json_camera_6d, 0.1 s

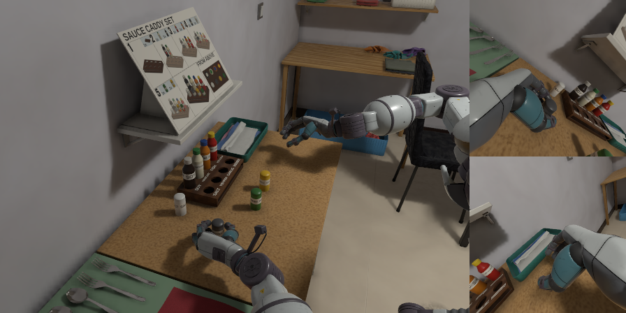R 211 -73 1376, -84 51 17, -16 -54 83, 58, tips 21 19 153, 30 97 155, 6 97 154. L -51 207 1013, 1 -22 98, 100 0 -1, 37, tips 22 -29 153, 30 -85 155, 6 -86 154. Base. Camera 768, 0 -85 -53
{"right": {"position": [0.211, -0.073, 1.376], "rotation": [-0.519, -0.670, -0.531, -0.155, -0.537, 0.829], "gripper": 0.058, "thumb": [0.021, 0.019, 0.153], "index": [0.030, 0.097, 0.155], "middle": [0.006, 0.097, 0.154]}, "left": {"position": [-0.051, 0.207, 1.013], "rotation": [-0.005, -0.976, -0.217, 1.000, -0.003, -0.013], "gripper": 0.037, "thumb": [0.022, -0.029, 0.153], "index": [0.030, -0.085, 0.155], "middle": [0.006, -0.086, 0.154]}, "base": [0.000, 0.000, 0.000]}

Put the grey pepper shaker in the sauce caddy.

{"right": {"position": [0.211, -0.073, 1.376], "rotation": [-0.519, -0.670, -0.531, -0.155, -0.537, 0.829], "gripper": 0.058, "thumb": [0.021, 0.018, 0.153], "index": [0.030, 0.097, 0.154], "middle": [0.006, 0.097, 0.154]}, "left": {"position": [-0.051, 0.207, 1.013], "rotation": [-0.005, -0.976, -0.217, 1.000, -0.003, -0.013], "gripper": 0.053, "thumb": [0.022, -0.020, 0.153], "index": [0.030, -0.095, 0.155], "middle": [0.006, -0.095, 0.154]}, "base": [0.000, 0.000, 0.000]}
